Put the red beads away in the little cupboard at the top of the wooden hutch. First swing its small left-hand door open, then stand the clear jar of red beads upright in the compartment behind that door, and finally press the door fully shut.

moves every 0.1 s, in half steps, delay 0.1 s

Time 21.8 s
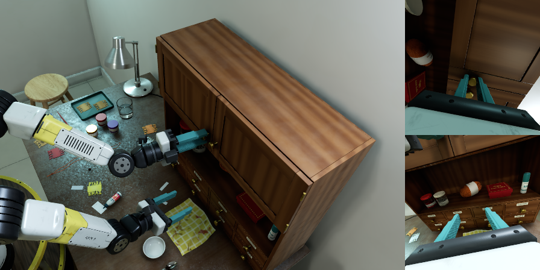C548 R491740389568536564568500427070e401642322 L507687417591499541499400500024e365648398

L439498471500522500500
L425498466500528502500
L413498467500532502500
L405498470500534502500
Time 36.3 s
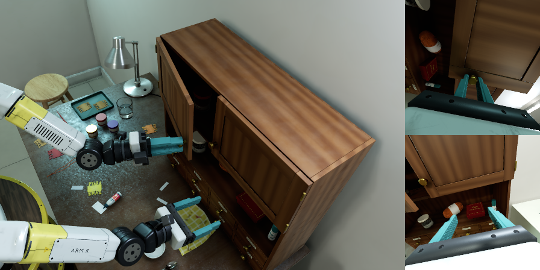C548 R511711365577534554558500418085e389637308 L495687410597500525500400500024e357641402

L553498532500478498500
L534498523500484498500
L521500516500490500500
L515500515500494500500
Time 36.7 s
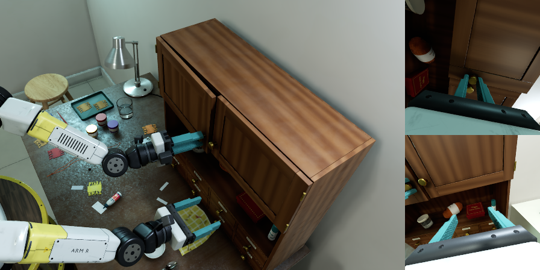C548 R511711365577534554558500418085e388637308 L506687416592500540500400500024e365648398

L513500513500494500500
L507500507
hold
hold
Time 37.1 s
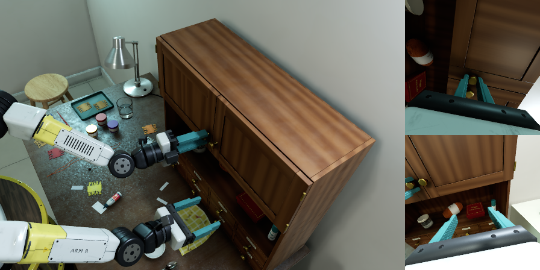C548 R511711365577534554558500418085e389637308 L508687417590500543500400500024e367650397

hold
hold
R496496502
R496496504
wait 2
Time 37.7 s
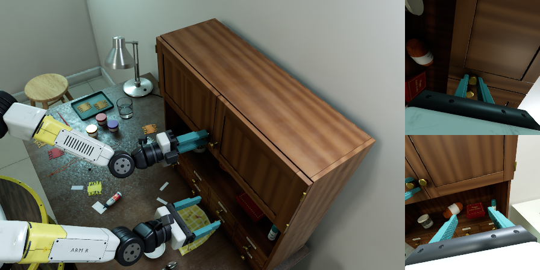C548 R511711365577534554558500418085e389637308 L508687417590500543500400500024e367650397

hold
L502500506500500500526
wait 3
L502498506
hold
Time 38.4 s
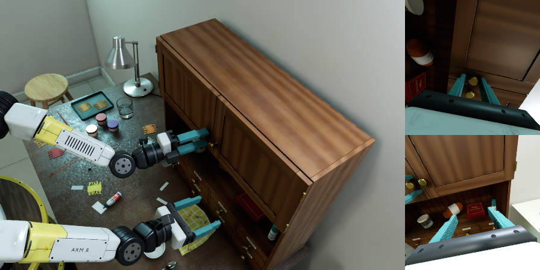C548 R511711365577534554558500418085e389637308 L509688417590500543500400500050e367650397

L486494497
L471496490
L452496480
L433496469e463466485
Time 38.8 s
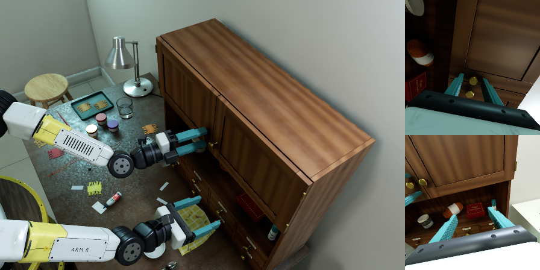C548 R511711365577534554558500418085e388637308 L505687416590500543500400500050e363646397

L423498464
L419498467
L429498472
L448498478
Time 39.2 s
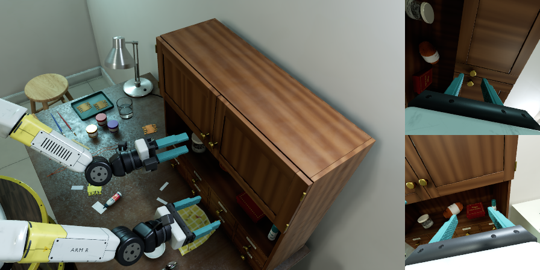C548 R511711365577534554558500418085e388637308 L489687408591500542500400500050e353638394

L469500489
L486498495
hold
hold
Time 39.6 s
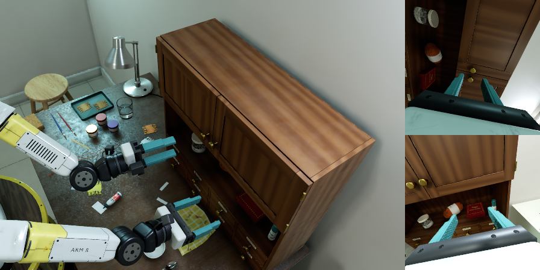C548 R511711365577534554558500418085e388637308 L484687406590500543500400500050e351637394

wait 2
L494498500
hold
L494496500
hold
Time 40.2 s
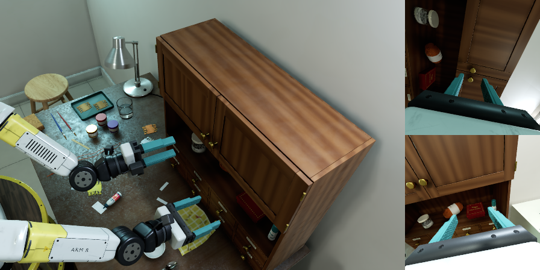C548 R511711365577534554558500418085e388637308 L483687406590500543500400500050e351637394

hold
hold
hold
hold
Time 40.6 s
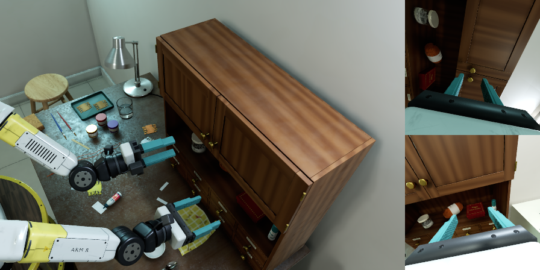C548 R511711365577534554558500418085e388637308 L483687406590500543500400500050e351637394

hold
hold
hold
hold
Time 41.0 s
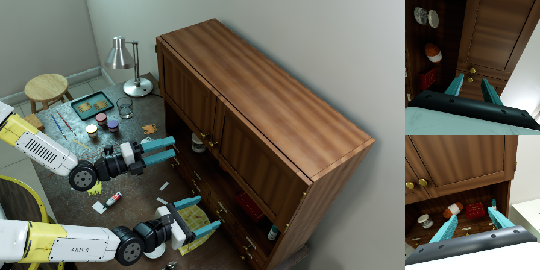C548 R511711365577534554558500418085e388637308 L483687406590500543500400500050e351637394

done
